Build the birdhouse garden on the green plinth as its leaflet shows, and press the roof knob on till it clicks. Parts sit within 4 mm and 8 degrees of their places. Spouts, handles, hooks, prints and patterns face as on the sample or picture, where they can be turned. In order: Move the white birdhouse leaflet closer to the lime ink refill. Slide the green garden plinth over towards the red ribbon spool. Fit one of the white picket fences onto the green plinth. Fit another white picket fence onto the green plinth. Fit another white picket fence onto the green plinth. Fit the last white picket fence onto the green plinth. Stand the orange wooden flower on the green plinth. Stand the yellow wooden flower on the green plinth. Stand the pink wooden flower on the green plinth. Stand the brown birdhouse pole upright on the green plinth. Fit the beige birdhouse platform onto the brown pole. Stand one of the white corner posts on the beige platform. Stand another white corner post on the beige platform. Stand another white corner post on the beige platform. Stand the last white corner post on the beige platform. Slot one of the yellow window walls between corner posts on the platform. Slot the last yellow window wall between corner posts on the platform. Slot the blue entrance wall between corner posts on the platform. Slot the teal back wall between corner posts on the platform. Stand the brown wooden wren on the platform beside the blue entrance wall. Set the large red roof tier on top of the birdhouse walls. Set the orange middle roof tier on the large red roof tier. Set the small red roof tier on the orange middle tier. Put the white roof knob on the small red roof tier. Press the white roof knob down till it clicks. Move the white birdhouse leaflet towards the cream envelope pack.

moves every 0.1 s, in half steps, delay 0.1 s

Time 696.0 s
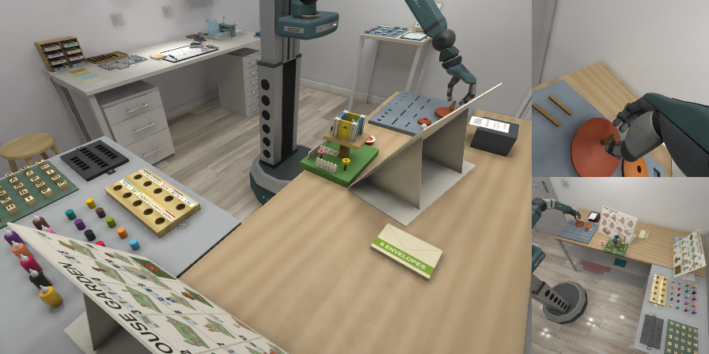C538 R689617519500600500576500435027t515526624i524568625m506567625e612511580

R500518500
R500510500
hold
hold
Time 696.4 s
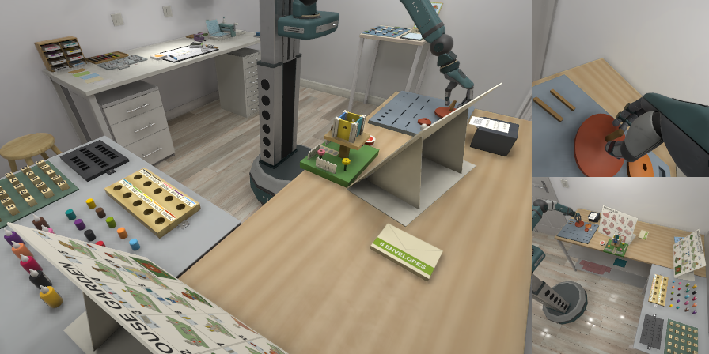C538 R689621519500600500576500435027t515526624i524568625m506567625e612512580

Rt500505500i500496500m500496500
hold
Rt500505500i500495500m500496500
Rt500505500i500495500m500496500
Rt500504500i500495500m500496500
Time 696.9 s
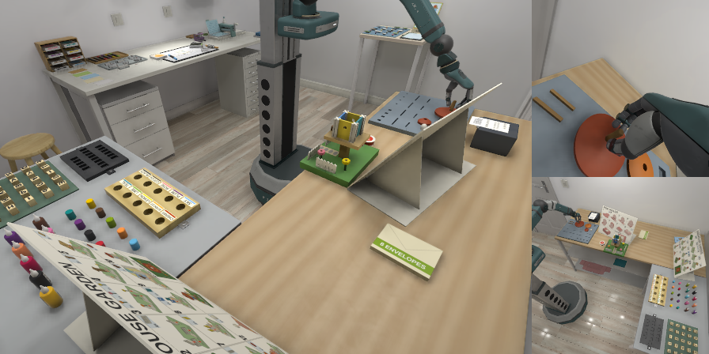C538 R689621519500600500576500435018t515531624i524563625m506563625e612512580

Rt500504500i500495500m500496500
Rt500505500i500495500m500496500
Rt500505500i500495500m500496500
Rt500500499i500495500m500496500
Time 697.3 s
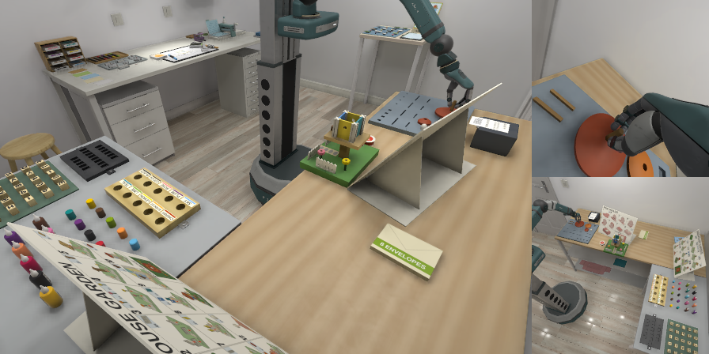C538 R689621519500600500576500435008t515535625i524557626m506558625e612512580

Rt500499500i500499500m500496501
Rt500503499i499498499m499500500
Rt501509498i499498499m500500499
Ri499497499
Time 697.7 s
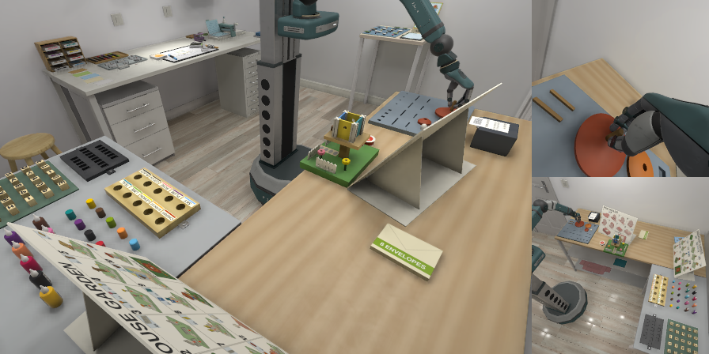C538 R689621519500600500576500435006t515535625i524556626m506556626e612512580

Rm500499499
R500500500m500497499
hold
Ri499496499
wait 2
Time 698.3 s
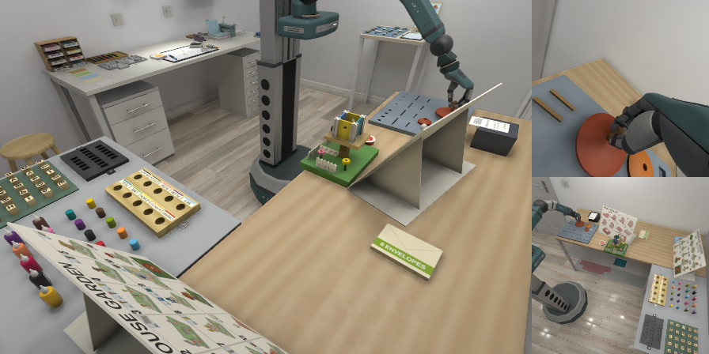C538 R689621519500600500576500435004t515537624i524556626m506557625e612512580

R500482500
R498466498
R483454489498502500500
R467452478500506500500
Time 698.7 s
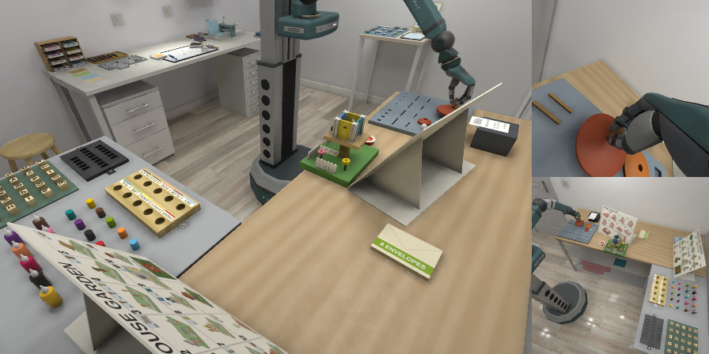C538 R687615518500600500575500434004t515537624i524556626m506557625e611508580

R445454465500510500500
R427460454500514500500
R416462451500516500500
R411464447502516500500
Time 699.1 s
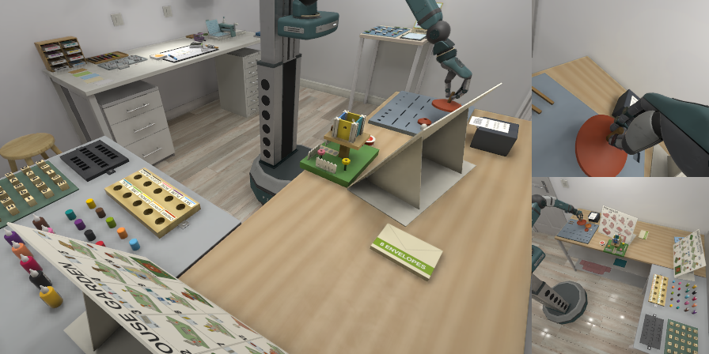C538 R674606510501600500569500428004t515537624i524556626m506557625e604498577

R411464447502518502500
R411464445500518500500
R409466446500518500500
R409466446500518502500
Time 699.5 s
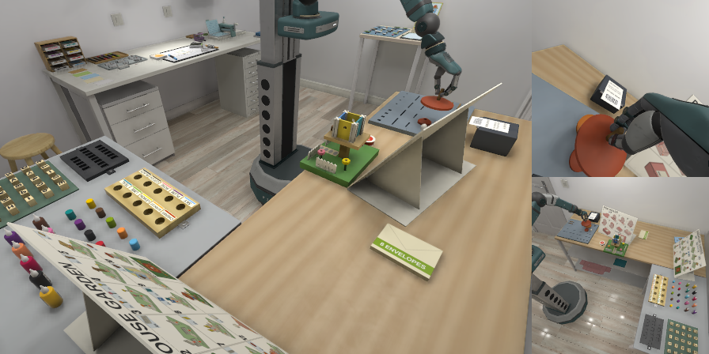C538 R655599499501600500559500419004t515537624i524556626m506557625e594490574

R409464446500518502500
R409466446500518500500
R409466446500518500500
R409468446500518500500
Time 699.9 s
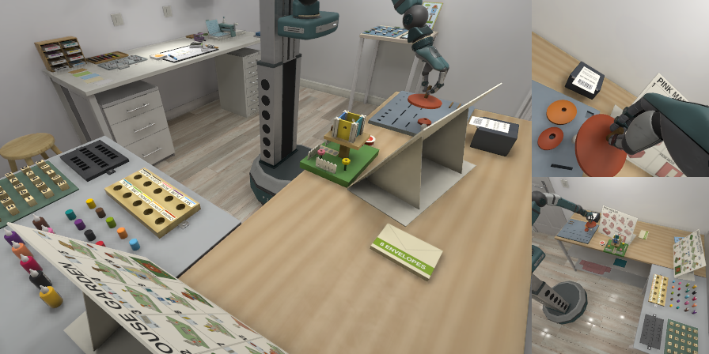C538 R637592488501600501548500412004t515537624i524556626m506557625e585485572

R407470446500518502500
R406470444500518500500
R406472444500518500500
R407476446500518500500
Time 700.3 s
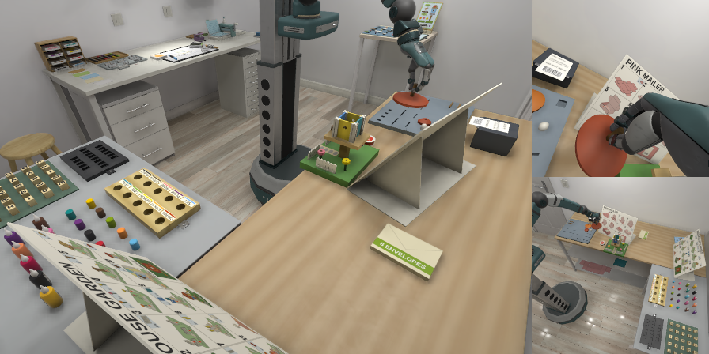C538 R617586477501600501536500407004t515537624i524556626m506557625e576483569

R406476444500518500500
R404478445500518500500
R404480445500518500500
R404480445500516500500
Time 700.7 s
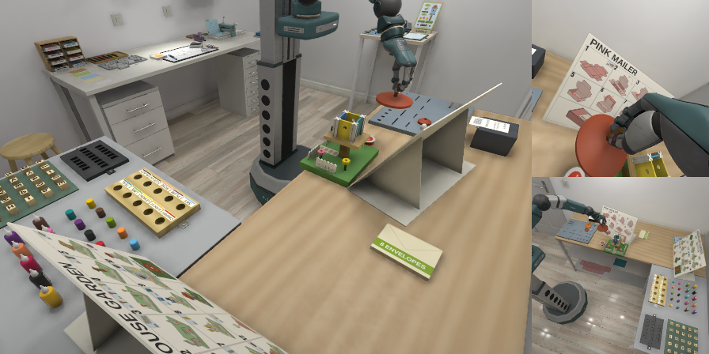C538 R598581465502600501523501403004t515537624i524556626m506557625e567484565

R405482447500516500500
R405484447500516500500
R404488445500516500500
R407490446500516500500
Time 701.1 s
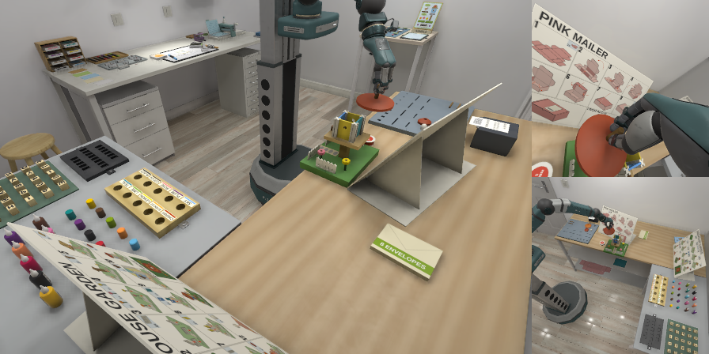C538 R579578454502600501511501401004t515537624i524556626m506557625e559488561

R416498452500514500500
R428502462500512500500
R452508476
R471512488498504500500
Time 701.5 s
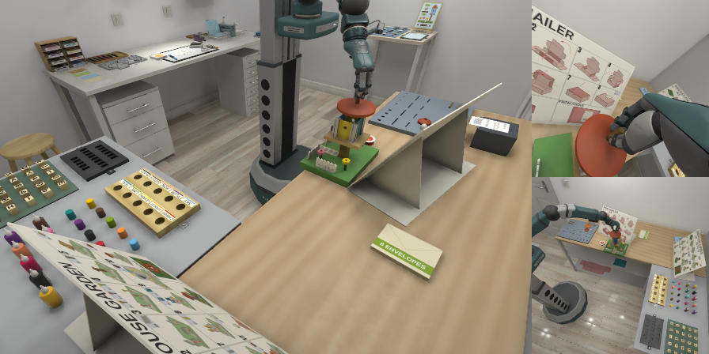C538 R564579445502600502503502400004t515537624i524556626m506557625e554496556

R486510493
R491504498
R496502499
hold
